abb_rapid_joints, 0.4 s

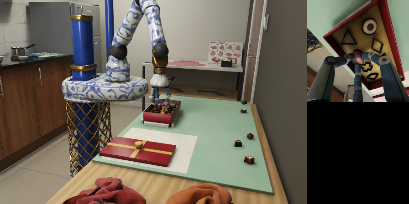R joints 15 28 -24 122 20 34 7, 373 -224 68, 0 0 -100, 51 -86 0, 22, tips 0 -18 146, 18 10 146, -16 9 146. Torso joints 507. Base. Camera 670 -1344 424, -27 92 -29, 96 28 2
MoveAbsJ [15.0,28.1,-23.9,121.6,19.5,33.9,7.0], vmax, fine, tool0;
g_MoveTo 21.7;
Set_thumb [0.0,-17.7,146.3];
Set_index [17.5,10.0,146.0];
Set_middle [-16.2,9.5,146.2];
Set_torso [506.9];
Set_base [0.0,0.0,0.0];

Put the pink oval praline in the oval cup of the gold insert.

MoveAbsJ [15.3,28.5,-23.4,121.8,19.8,33.2,6.3], vmax, fine, tool0;
g_MoveTo 6.6;
Set_thumb [0.0,-14.9,145.2];
Set_index [14.6,8.2,144.6];
Set_middle [-12.8,7.6,145.0];
Set_base [0.0,0.2,0.0];
